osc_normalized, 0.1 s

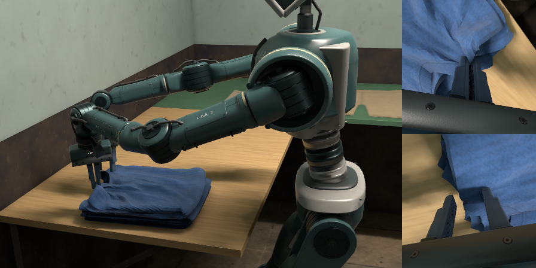R 622 -53 889, -3 14 -99, -100 8 4, 37. L 593 81 897, -2 -7 -100, 88 47 -5, 3. Base. Camera -12 1281 1489, 22 -92 -33, -97 -23 -3

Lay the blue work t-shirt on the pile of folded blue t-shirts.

[0.000, 0.000, 0.000, 0.000, 0.000, 0.000, 0.47, 0.000, 0.000, 0.000, 0.000, 0.000, 0.000, 1.00, 0.000, 0.000, 0.000]
